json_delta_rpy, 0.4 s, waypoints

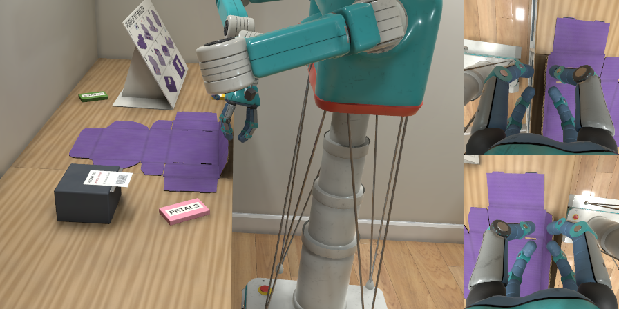R 352 -100 901, 17 -26 -95, -75 59 -30, 26, tips 0 -20 122, 18 0 122, 0 19 122, -19 0 121. L 303 176 901, 12 31 -94, 57 76 32, 31, tips 0 22 123, 22 0 123, 0 -22 123, -22 0 123. Base. Camera 282 1343 1433, 2 -89 -45, -100 -5 6

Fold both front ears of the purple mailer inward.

{"right": {"position": {"x": -13.0, "y": -10.5, "z": -0.2}, "rotation": {"roll": -1.9, "pitch": -0.7, "yaw": -0.3}, "grip": 0.25, "thumb": {"thumb_x": 0.0, "thumb_y": -3.0, "thumb_z": 0.4}, "index": {"index_x": 3.7, "index_y": 0.0, "index_z": 1.0}, "middle": {"middle_x": 0.0, "middle_y": 3.6, "middle_z": 1.2}, "ring": {"ring_x": -3.1, "ring_y": 0.0, "ring_z": 1.2}}, "left": {"position": {"x": -2.7, "y": 4.6, "z": -0.2}, "rotation": {"roll": 0.9, "pitch": 0.7, "yaw": 0.2}, "grip": 0.24, "thumb": {"thumb_x": 0.0, "thumb_y": -0.1, "thumb_z": 0.3}, "index": {"index_x": 0.7, "index_y": 0.0, "index_z": 0.4}, "middle": {"middle_x": 0.0, "middle_y": -0.4, "middle_z": 0.1}, "ring": {"ring_x": -1.0, "ring_y": 0.0, "ring_z": -0.1}}}
